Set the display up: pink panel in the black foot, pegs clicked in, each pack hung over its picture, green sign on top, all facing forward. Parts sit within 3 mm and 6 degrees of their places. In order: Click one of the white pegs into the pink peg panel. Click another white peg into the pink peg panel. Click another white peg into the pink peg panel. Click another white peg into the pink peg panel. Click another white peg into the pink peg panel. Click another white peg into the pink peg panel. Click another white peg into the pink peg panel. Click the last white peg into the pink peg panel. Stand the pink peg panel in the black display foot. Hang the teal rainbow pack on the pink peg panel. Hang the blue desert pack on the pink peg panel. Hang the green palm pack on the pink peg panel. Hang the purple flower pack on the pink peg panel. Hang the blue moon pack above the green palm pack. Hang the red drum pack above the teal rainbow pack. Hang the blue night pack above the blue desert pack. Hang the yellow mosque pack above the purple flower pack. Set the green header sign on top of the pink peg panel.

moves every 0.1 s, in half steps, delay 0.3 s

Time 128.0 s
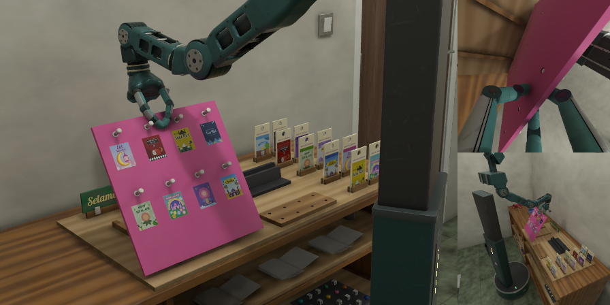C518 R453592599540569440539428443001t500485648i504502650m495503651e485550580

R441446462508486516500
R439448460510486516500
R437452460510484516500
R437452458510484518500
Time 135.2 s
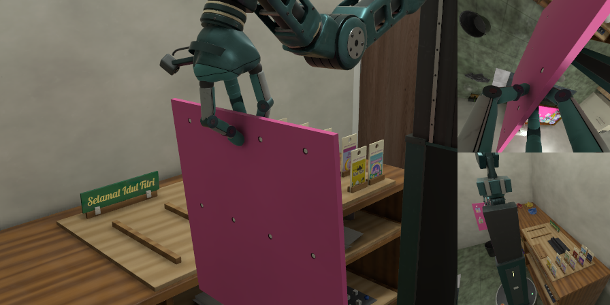C518 R506558453524597506579477557001t500484649i504502650m495503651e542533498

B482500500
hold
B499500497
B501500490
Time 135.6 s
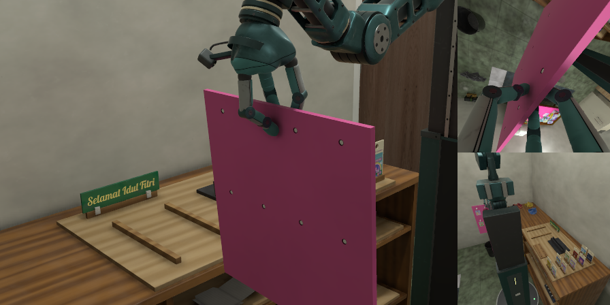C518 R517558463524597506579477557001t500484649i504502650m495503651e555533509

B500500482
B500500474
B500500467
R502492508 B500500460
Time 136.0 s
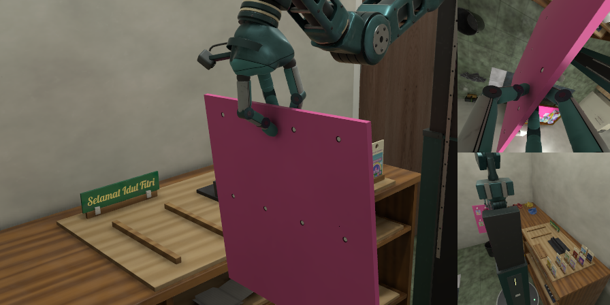C518 R515559464524597506580477556001t500484649i504502650m495503651e556533511

B500500454
R498496502 B500500448
B500500442
B500500436
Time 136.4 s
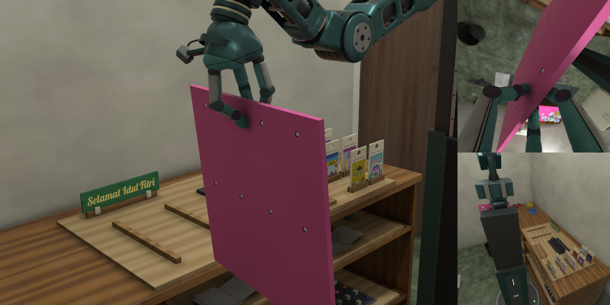C518 R504559477524597503585477547001t500484649i504502650m495503651e550533518

R502494504 B500500432
B500500428
B500500424
R500494502 B500500420
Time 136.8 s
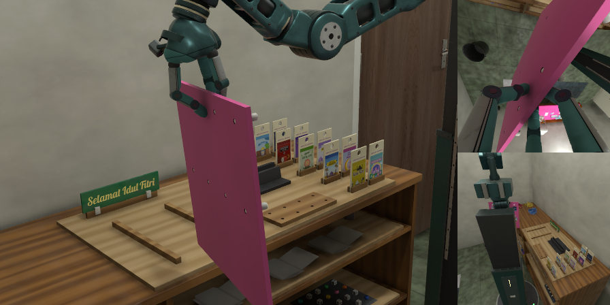C518 R487559500525597499592477531001t500484649i504502650m495503651e540533532

R500494502 B500500417
B500500416
B500500415
B500500414
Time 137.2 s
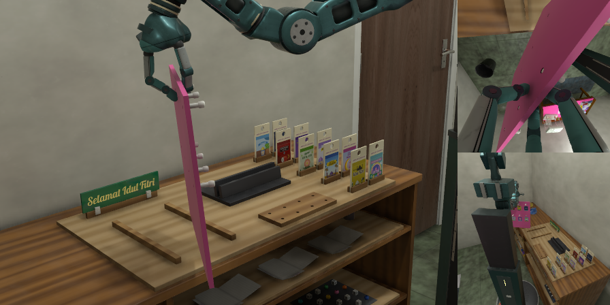C518 R472559534524597494597477510001t500484649i504502650m495503651e531533552

B500500413
B500500414
B500500416
B500500418
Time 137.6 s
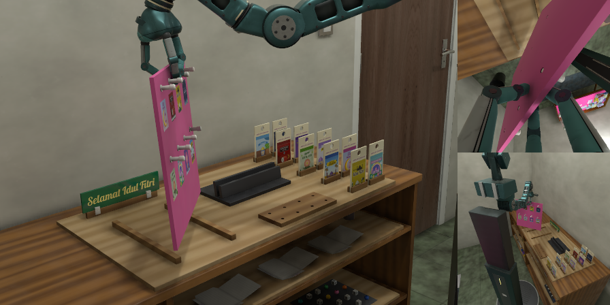C518 R465559574521597488596477485001t500484649i504502650m495503651e527533577

B500500420
B500500423
B500500427
B500500432
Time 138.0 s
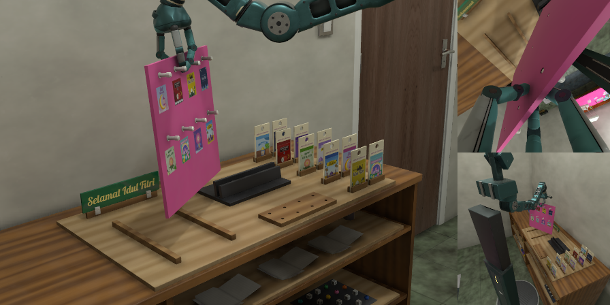C518 R469559614518597483589477462001t500484649i504502650m495503651e529533602

B500500437
B500500442
R502494496 B500500448
B500500454
